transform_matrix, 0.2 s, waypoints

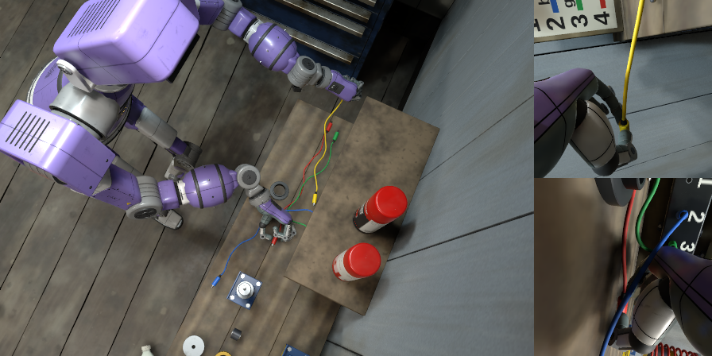R 524 -91 6, 28 -81 -52, 94 33 0, 13, tips 17 28 106, 18 67 108, 6 44 74, -10 40 66. L 544 473 46, 36 78 -52, -91 41 0, 2, tips 19 -33 107, 21 -55 109, 6 -45 62, -11 -43 56. Base. Camera 538 -286 1320, -9 26 -96, 90 43 3
right matrix: -0.171 0.945 0.280 0.524 0.488 0.328 -0.809 -0.091 -0.856 -0.002 -0.517 0.006; gripper: 0.013; thumb: 0.017 0.028 0.106; index: 0.018 0.067 0.108; middle: 0.006 0.044 0.074; ring: -0.010 0.040 0.066
left matrix: -0.212 -0.910 0.356 0.544 -0.471 0.414 0.779 0.473 -0.856 -0.003 -0.516 0.046; gripper: 0.002; thumb: 0.019 -0.033 0.107; index: 0.021 -0.055 0.109; middle: 0.006 -0.045 0.062; ring: -0.011 -0.043 0.056
base: 0.000 0.000 0.000

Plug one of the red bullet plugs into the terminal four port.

right matrix: -0.173 0.944 0.281 0.524 0.490 0.330 -0.807 -0.091 -0.854 -0.002 -0.520 0.001; thumb: 0.017 0.027 0.106; index: 0.017 0.067 0.108
left gripper: 0.000; thumb: 0.020 -0.042 0.102; index: 0.021 -0.042 0.100
